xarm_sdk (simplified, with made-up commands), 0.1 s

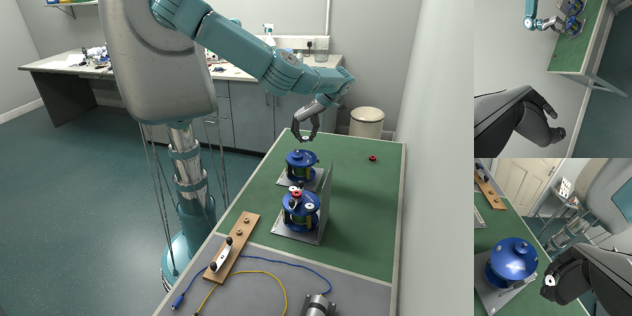R 391 -252 113, 0 0 -100, -88 47 0, 16, tips 15 28 124, 24 59 126, 6 60 125. L 459 298 210, 31 14 -94, -42 91 0, 11, tips 16 -28 124, 16 -65 125, 6 -43 74. Base. Camera -105 -1093 656, 24 81 -53, 94 -33 -9
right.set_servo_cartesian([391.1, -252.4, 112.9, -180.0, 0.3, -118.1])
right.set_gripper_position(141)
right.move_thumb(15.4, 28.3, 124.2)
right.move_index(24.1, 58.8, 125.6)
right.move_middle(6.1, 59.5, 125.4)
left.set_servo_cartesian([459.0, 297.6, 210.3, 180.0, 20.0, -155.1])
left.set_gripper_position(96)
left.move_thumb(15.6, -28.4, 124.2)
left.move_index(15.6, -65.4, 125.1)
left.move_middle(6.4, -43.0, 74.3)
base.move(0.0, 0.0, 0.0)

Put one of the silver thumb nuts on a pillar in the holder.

right.set_servo_cartesian([379.7, -257.3, 119.7, -179.8, -0.2, -108.7])
right.set_gripper_position(8)
right.move_thumb(16.2, 39.6, 121.0)
right.move_index(22.9, 52.8, 123.7)
right.move_middle(5.5, 53.6, 122.8)
left.set_servo_cartesian([458.9, 297.5, 210.3, 180.0, 20.0, -155.1])
left.move_thumb(15.5, -27.9, 124.2)
left.move_index(15.3, -64.6, 125.1)
left.move_middle(6.3, -42.9, 73.7)
